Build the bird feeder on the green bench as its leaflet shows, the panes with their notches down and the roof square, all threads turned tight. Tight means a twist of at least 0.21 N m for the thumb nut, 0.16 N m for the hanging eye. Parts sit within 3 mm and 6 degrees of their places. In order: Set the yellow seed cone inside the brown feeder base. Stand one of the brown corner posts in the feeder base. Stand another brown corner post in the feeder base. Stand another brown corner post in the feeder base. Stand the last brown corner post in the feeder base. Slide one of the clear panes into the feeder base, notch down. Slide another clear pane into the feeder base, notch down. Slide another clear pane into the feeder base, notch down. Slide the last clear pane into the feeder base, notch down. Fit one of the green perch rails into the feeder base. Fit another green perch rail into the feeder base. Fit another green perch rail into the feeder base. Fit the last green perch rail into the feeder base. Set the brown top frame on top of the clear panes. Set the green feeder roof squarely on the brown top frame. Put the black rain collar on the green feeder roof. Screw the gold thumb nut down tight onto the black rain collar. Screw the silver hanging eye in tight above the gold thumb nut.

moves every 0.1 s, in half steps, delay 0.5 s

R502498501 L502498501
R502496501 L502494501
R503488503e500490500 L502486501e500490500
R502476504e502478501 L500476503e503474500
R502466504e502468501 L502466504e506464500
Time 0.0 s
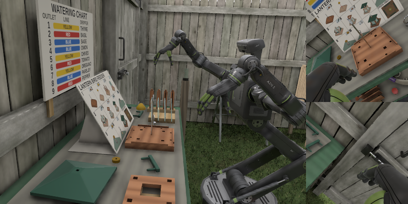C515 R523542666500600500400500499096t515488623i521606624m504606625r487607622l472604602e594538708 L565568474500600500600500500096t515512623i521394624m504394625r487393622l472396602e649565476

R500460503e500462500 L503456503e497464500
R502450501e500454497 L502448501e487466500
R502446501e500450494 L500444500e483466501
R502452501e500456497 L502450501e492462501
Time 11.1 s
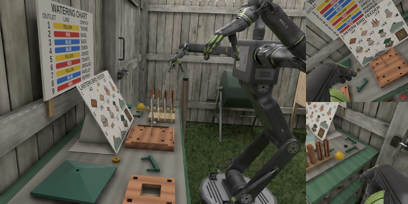C515 R546556679517588456407500464072t515488623i515606624m506544574r490540567l479539559e630516740 L567514471500600499600500502096t515512623i521394624m504394625r487393622l472396602e649512474

B537532538
B530525531
B520516521
B509507509
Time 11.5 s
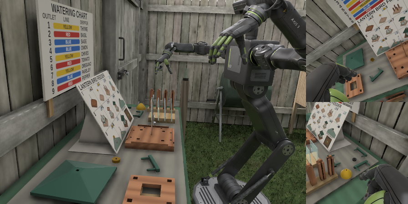C515 R516556643523588460413501451072t515488623i515606624m506544574r490540567l479539559e591516715 L565516440501600500599499515096t515512623i521394624m504394625r487393622l472396602e648512455

hold
hold
hold
hold
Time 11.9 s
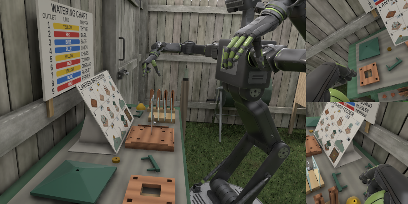C515 R501556617527589462418501443072t515488623i515606624m506544574r490540567l479539559e569516697 L569516420501600501597499525096t515512623i521394624m504394625r487393622l472396602e651511443

hold
hold
hold
hold
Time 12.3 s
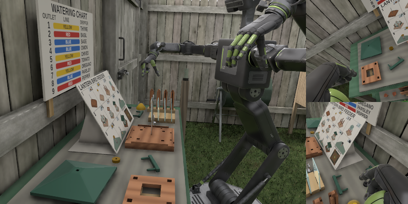C515 R502556619527588461418500443072t515488623i515606624m506544574r490540567l479539559e568516697 L570514422500600500597500525096t515512623i521394624m504394625r487393622l472396602e650512443

R496520499t500504501i500496501
R482546493t500512502i500489502
R475568487t500508501i500492501
R472578484t500505500i500494500
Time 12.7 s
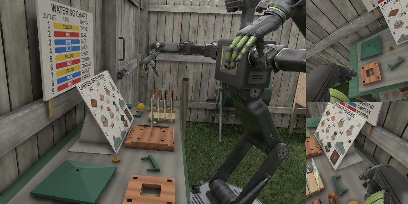C515 R500556617527588462418501443072t515488623i515606624m506544574r490540567l479539559e568516696 L569515420501600500597499525096t515512623i521394624m504394625r487393622l472396602e650512443

R470582486499500502500t500503500i500496500
R472582487t500501500i500498500
R472580487t500508501i500492501m500500499r500500498l500500499
R473576485t500502500i500499500m501500500r499500500l499500500
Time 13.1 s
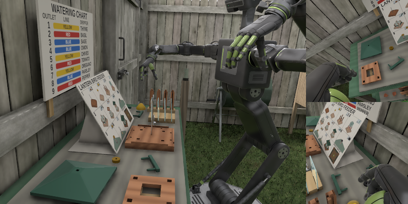C515 R497565616527588462418501443058t515497625i515596626m506544574r490540567l479539559e564518694 L569515421500600500597500525096t515512623i521394624m504394625r487393622l472396602e650512443

R478562489500498500500t500505500i500495500m500500499r500500499e472524471
R485542493t500498499i500503499m500500501r500500501l500500501
R491520498
R500506500
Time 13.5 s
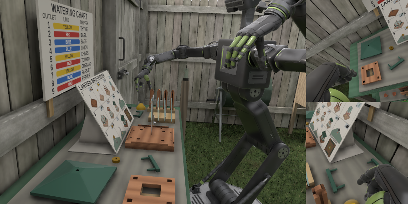C515 R491583612527588461418500443052t515500625i515591626m506544574r490540566l479539559e557524688 L569515421501600500597499525096t515512623i521394624m504394625r487393622l472396602e650512443

hold
hold
R504516501
R507536501500502500500
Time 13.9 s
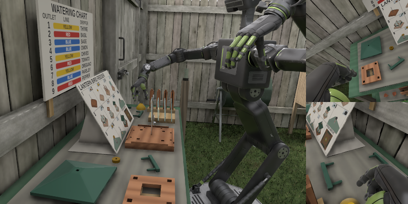C515 R487593610528588462419500442049t515503625i515590625m506544574r490540566l478539560e553528684 L569515420501600500597499525096t515512623i521394624m504394625r487393622l472396602e650512443

R507542501
R504536501
R503532503
R503528503
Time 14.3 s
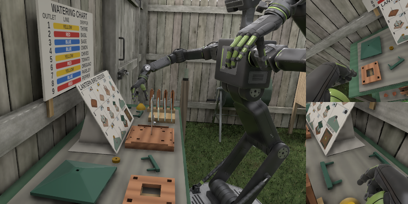C515 R487595610527588462419500442052t515501624i515592625m506544575r490540566l479539560e553529683 L569515420501600500597499525096t515512623i521394624m504394625r487393622l472396602e650512443

R502516501
hold
hold
Rt499507500i500493500
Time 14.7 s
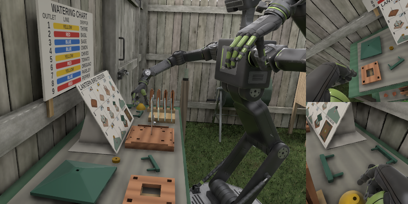C515 R488603610527588461418500443052t515501624i515592625m506544575r490540566l479539560e552532682 L569515420501600500597499525096t515512623i521394624m504394625r487393622l472396602e650512443

hold
Rt499507500i499493500
R502500501t499506500i499494500
Rt499506500i500494500
Ri500494500
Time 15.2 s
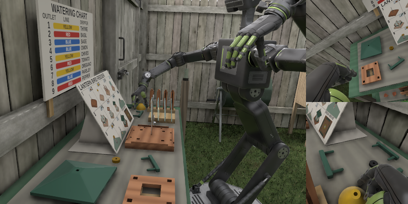C515 R488606610527588461418500443050t516502624i515590625m506544575r490540566l479539560e552534681 L569515420501600500597499525096t515512623i521394624m504394625r487393622l472396602e650512443

Rt499505500i500495500
Rt499502500i500499500
Rt500510500i501492500m500500498r500500498l500500499
Rt500518499i502484498m500500497r500500497l501500497
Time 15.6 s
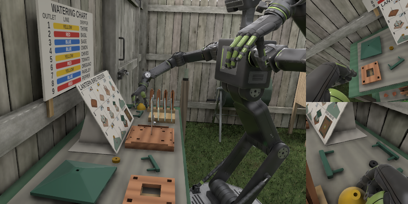C515 R488606610527588461418500443039t516508624i515581625m506544575r490540566l479539560e552534681 L569515420501600500597499525096t515512623i521394624m504394625r487393622l472396602e650512443

Rt500523497i502479496m500500497r500500497
Ri502480496m500500497r500500497l501501497
Rt500525496i502478495m500500497r500500497
Rm500500497r500500497l500500498
Rm500500497r500500497l500500498
hold
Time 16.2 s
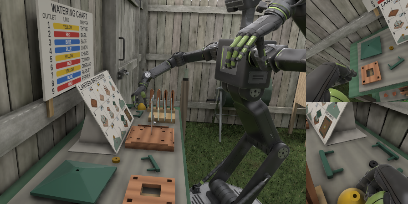C515 R488606610527588461418500443036t516510624i515578625m506544573r490540565l479539558e552534681 L569515420501600500597499525096t515512623i521394624m504394625r487393622l472396602e650512443

Ri503478496m500500497r500501497l500501498
hold
Rm500500497l500501498
Rr499501498
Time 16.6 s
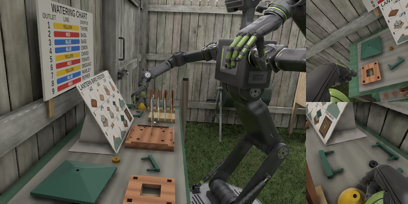C515 R488606610527588461418500443035t516511624i514577625m506544568r490540560l479540555e552534681 L569515420501600500597499525096t515512623i521394624m504394625r487393622l472396602e650512443

hold
R502496501m500501499r499501499l500501499
R502474501
R502446501
R502418501e506456518
R503400503
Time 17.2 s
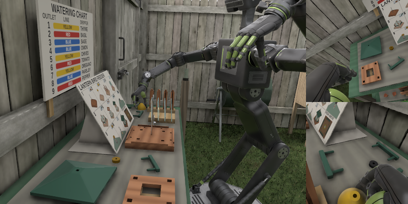C515 R488606610527588461418500443035t516511624i515578625m506544564r490542556l478541551e552534681 L569515420501600500597499525096t515512623i521394624m504394625r487393622l472396602e650512443

R502392501
R502390501t502523497r500501500
R502392501
R503392500
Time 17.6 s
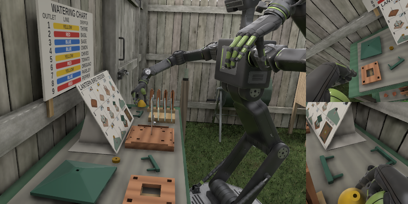C515 R488595610527588461418500443035t515512624i515578625m506545563r490542556l478542551e553529684 L569515421501600500597499525096t515512623i521394624m504394625r487393622l472396602e650512443

R502392494e500464503
R504394485e493466496
R506408461e484470484
R510426435
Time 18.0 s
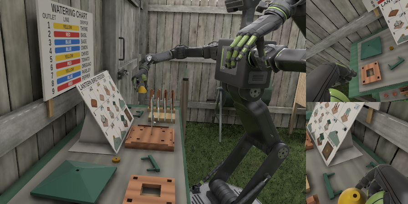C515 R488575610527588462418500443035t515511624i515578625m506545563r490543556l478542551e555522687 L569515420500600500597500525096t515512623i521394624m504394625r487393622l472396602e650512443

R514452412
R517476399
R518490395497498500500
R519496396e457484446
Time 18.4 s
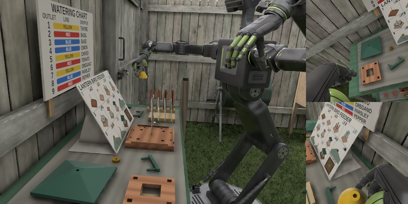C515 R489550606527588462418500443035t516511624i515578625m506545563r490543556l478542551e554514687 L569515421501600500597499525096t515512623i521394624m504394625r487393622l472396602e650512443

R516496396
R516496396
R516498396
R516498396
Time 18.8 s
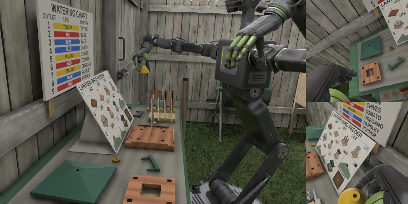C515 R491544585527588462418501442035t516511624i515578625m506545563r490543556l478542551e545511677 L569515420501600500597499525096t515512623i521394624m504394625r487393622l472396602e649512443

R516498396e467482418
R518498398e471482413
R518496398e477486413
R518496398e480492405
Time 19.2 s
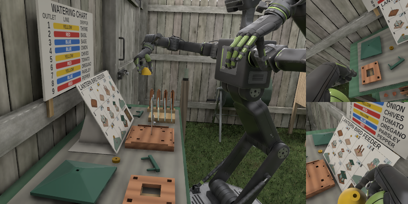C515 R494544564527588462418500442035t516511624i515578625m506545563r490543556l478542551e538508667 L569515420501600500597499525096t515512623i521394624m504394625r487393622l472396602e650512443

R516498396e487492403
R516498396e492496397
R515496398e499498398
R518498398e506502396
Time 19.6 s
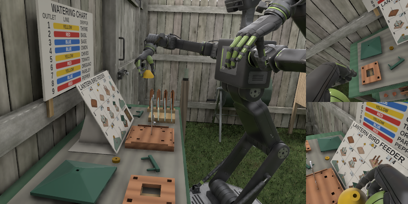C515 R498544538527588462418500442035t516511624i515578625m506545563r490543556l478542551e529504644 L569515420501600500597499525096t515512623i521394624m504394625r487393622l472396602e650512443

R517504399e513506394
R516516403e521512397 L502498504
R512530429
R508538460
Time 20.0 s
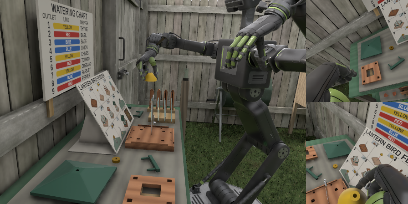C515 R501544515527589462418500442035t516511624i515578625m506545563r490543556l478542551e528503623 L569515420501600500597499525096t515512623i521394624m504394625r487393622l472396602e650512443

R502526486
hold
Re501508496
hold
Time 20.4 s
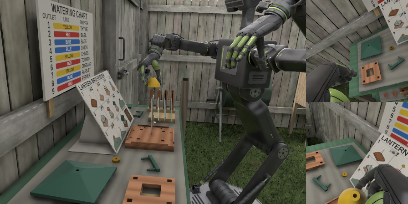C515 R504546496527589462418500442035t516511624i515578625m506545563r490543556l478542551e530504606 L569515420501600500597499525096t515512623i521394624m504394625r487393622l472396602e650512443

hold
R503506505
R504514508498500499500
hold
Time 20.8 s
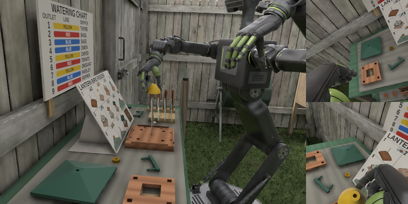C515 R504551492526589462418500443035t516511624i515578625m506545563r490543556l478542551e531508600 L569515421501600500597499525096t515512623i521394624m504394625r487393622l472396602e650512443

hold
hold
R503498503
hold
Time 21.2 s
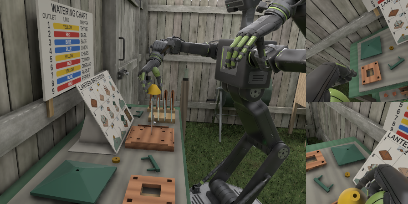C515 R504553492527588461418500443035t516511624i515578625m506545563r490543556l478542551e531509601 L569515420500600500597499525096t515512623i521394624m504394625r487393622l472396602e650512443

hold
R502500504502502501500
R502502504
R503504503502500501500
R503506503
R500504503
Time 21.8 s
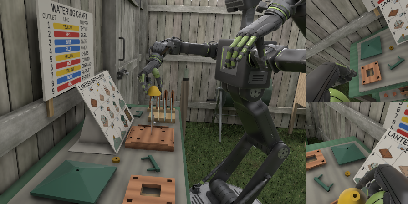C515 R504553493527588461418500443035t516511624i515578625m506545563r490543556l478542551e531510601 L569515420501600500597499525096t515512623i521394624m504394625r487393622l472396602e650512443

hold
hold
hold
hold
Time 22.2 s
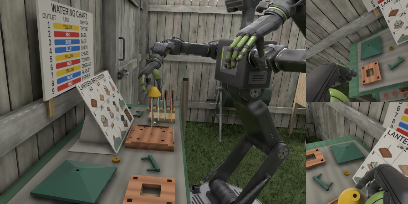C515 R504554493526589462418500443035t516511624i515578625m506545563r490543556l478542551e531510601 L569515420501600500597499525096t515512623i521394624m504394625r487393622l472396602e650512443

hold
R502496504
hold
Rt502523496
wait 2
R502524504
R502552504
R503564503
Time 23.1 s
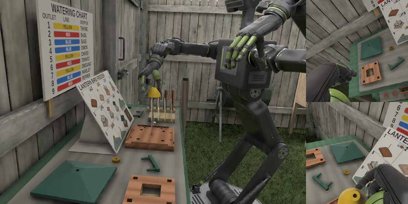C515 R504555493526589462418500443035t516511624i515578625m506545563r490543556l478542551e531510601 L569515420501600500597499525096t515512623i521394624m504394625r487393622l472396602e650512443

R503564503
R503564503
R502566504e508562494
R500566503e512570492
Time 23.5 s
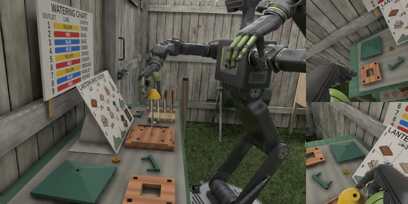C515 R504559493526589462418500443035t516512624i515578625m506545563r490543556l478542551e531511601 L569515420500600500597500525096t515512623i521394624m504394625r487393622l472396602e650512443

R502568504
R503566503
R503564503
R502558501
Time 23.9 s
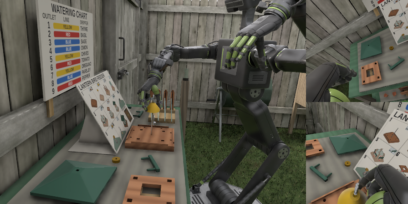C515 R504575493526589462418500443035t516512624i515578625m506545563r490543556l478542551e532524600 L569515420500600500597499525096t515512623i521394624m504394625r487393622l472396602e650512443

R500552503
R502536504e515532489
R502524504t501517498i502483497e514526493
Rt500506500i500494500e508514494
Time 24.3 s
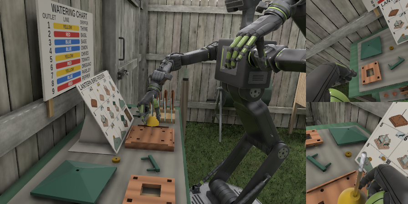C515 R504588493526589462418500443035t516512624i515578625m506545563r490543556l478542551e534532599 L569515420501600500597499525096t515512623i521394624m504394625r487393622l472396602e650512443

Rt500499500i500501500
R503500503t500497500i500503500
Rt500496500i500505500
Rt499488500i500515500m500499505r500499502l500498504
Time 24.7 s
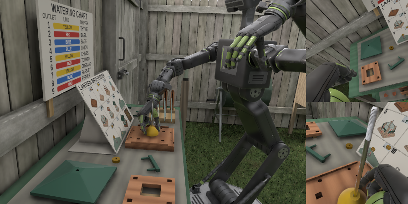C515 R504599493526589462418500443035t517512624i515578625m506545563r490543556l478542551e537541597 L569515420501600500597499525096t515512623i521394624m504394625r487393622l472396602e650512443

Rt498487499i500516499m500498507r500498506l500499503
Rt498489499i500513498m500499507r500499504l501498505
Rt498494499i500502499m500500506l501500503
Rt498498500i500497501r500500502l500500503
Rt498500500i500496501l500500502
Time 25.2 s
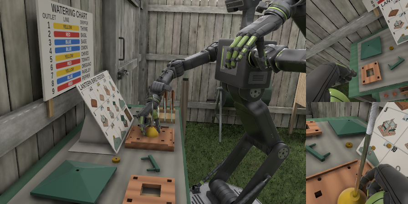C515 R504600493526589462418500443041t517508624i515582626m506545563r490543556l478542551e537542597 L569515420500600500597499525096t515512623i521394624m504394625r487393622l472396602e650512443

R503498505t498501500m500500501r500500502
R503498505t499504500r500499504l501499502
Rt499509501i500492501r500499502
Rt500518501i501484500m500500497r500500499l501500498
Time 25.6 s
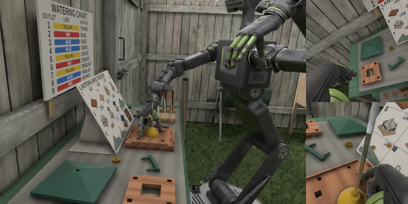C515 R504600493526589462418500443059t516495624i515596624m506543572r490541561l478540556e537542597 L569515420501600500597499525096t515512623i521394624m504394625r487393622l472396602e650512443

Rt500520501i501482500r500500497
Rt500514500i501492500m500500497r500500497
Rt498494499i499510499m500500503r500500502l500500502
Rt497488499i499515499r500500502l500500502
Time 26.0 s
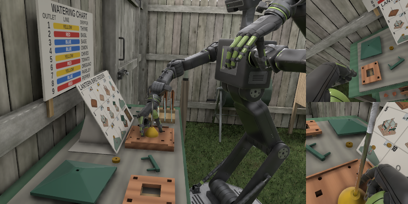C515 R504600493526589462418500443056t515497624i515593625m506543574r490541564l478539558e537542597 L569515420500600500597499525096t515512623i521394624m504394625r487393622l472396602e650512443

Rt497486499i499514499r500500502
Rt497489499i500504500r500500502l500500501
Ri500498500
Rt498496499
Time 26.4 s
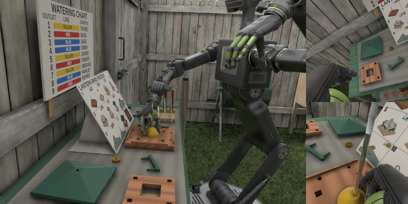C515 R504599493526589462418500443036t517511625i516580626m506543571r490540562l479539557e537541597 L569515420501600500597499525096t515512623i521394624m504394625r487393622l472396602e650512443

R502494504t498499499
R499470507
R495444509t499502500
R493430515t501504501
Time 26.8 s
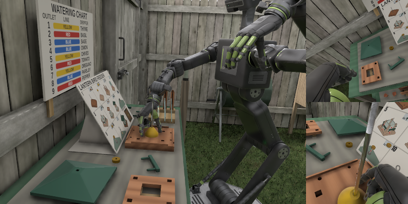C515 R504600493526589462418500443056t515498624i515595625m506543574r490540566l479539559e537542597 L569515420501600500597499525096t515512623i521394624m504394625r487393622l472396602e650512443

R490426521t501509501i500493500
R493412518499498502500t501515501i500487500e480452520
R498402514500496503500t501513500i500487500
R505398528503490505500t500511500i500487500
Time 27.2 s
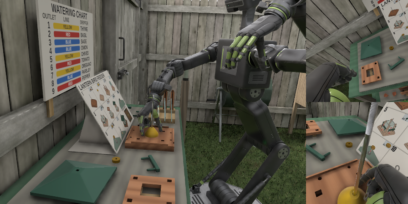C515 R504596494526589462418500443056t514497623i515592625m506543574r490540566l478539559e535539599 L569515420501600500597499525096t515512623i521394624m504394625r487393622l472396602e650512443

R513406547505486507500t500510500i500495500
R518430572505482509500t500509500i500495500
R522458592507476511500t501500500i500496500e485472584
R525478604507474511500t501506499i501488498m500500498r500500498l501500499
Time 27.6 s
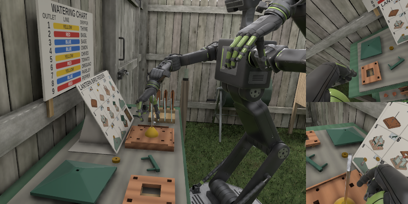C515 R502582497526589462418499443043t514506624i515585625m506543574r490540566l478539559e532532603 L569515420501600500597499525096t515512623i521394624m504394625r487393622l472396602e650512443

R527492608508474512500t500502500i500497500m500501500r500500499l501500500
R527498608508474512500t500511498i501492498m500500498r500500498l500500499
R526498606507474511500t499500500i500505501m500500501r500500501l500500501
R528498607508474512500e516492589
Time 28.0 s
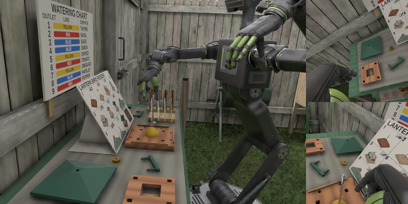C515 R505562509524592468425496434023t515521624i515574625m506543574r490540566l478539559e527521620 L569515420501600500597499525096t515512623i521394624m504394625r487393622l472396602e650512443

R528500610508474512500e524490593
R527500608508474512500
R527500608508474512500
R527500608509476511500
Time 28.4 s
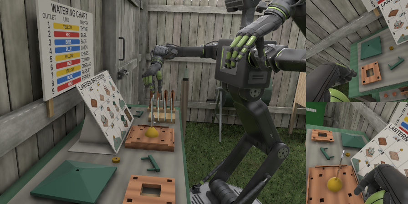C515 R509561529521595477438494422016t515525624i515567624m506544573r490540565l479539559e527520636 L569515421501600500597499525096t515512623i521394624m504394625r487393622l472396602e650512443

R527500608509476511500
R527500608508474512500
R527502608508474512500
R527508608508474512500
